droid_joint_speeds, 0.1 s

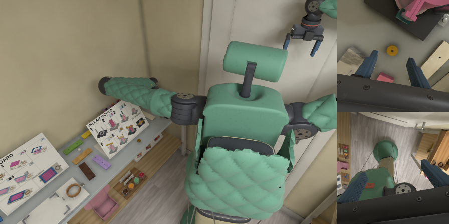R joints 11 131 37 135 151 -87 54, 347 -235 782, 0 0 -100, 0 -100 0, 110. L joints 72 69 -103 91 -98 60 105, 696 595 66, 0 0 -100, -99 15 0, 60. Torso joints 878. Base. Camera -651 135 1289, 70 18 -69, 21 -98 -4

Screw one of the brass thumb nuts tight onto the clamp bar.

[0.00, 0.00, 0.00, 0.00, 0.00, 0.00, 0.00, 0.00, -0.12, -0.09, 0.00, -0.15, 0.00, -0.12, 0.04, 0.56, 0.001, 0.000, 0.000, 0.00]
